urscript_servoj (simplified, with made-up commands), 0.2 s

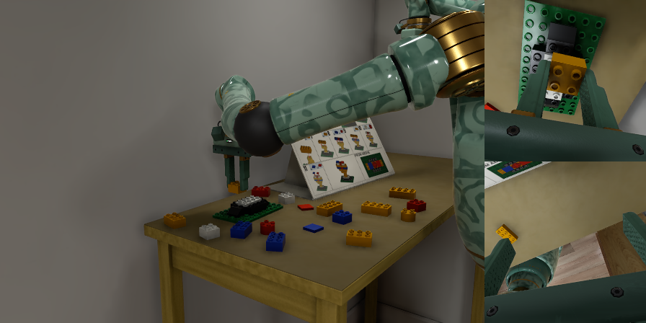R joints 123 49 -91 75 -134 141 152, 543 -361 1134, 0 0 -100, 0 -100 0, 110. L joints 71 40 -54 81 110 -126 1, 570 297 878, 0 0 -100, 97 25 0, 30. Torso joints 276. Base. Camera -269 876 1134, 80 -57 -19, -58 -81 -2
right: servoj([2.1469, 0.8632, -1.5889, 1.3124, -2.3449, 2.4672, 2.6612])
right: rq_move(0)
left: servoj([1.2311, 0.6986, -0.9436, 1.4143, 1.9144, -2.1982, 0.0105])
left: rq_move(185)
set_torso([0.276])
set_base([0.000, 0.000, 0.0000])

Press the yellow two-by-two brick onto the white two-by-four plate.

left: servoj([1.2498, 0.6678, -0.9735, 1.4302, 1.9260, -2.2056, 0.0813])
left: rq_move(255)
set_base([0.000, 0.000, -0.0004])
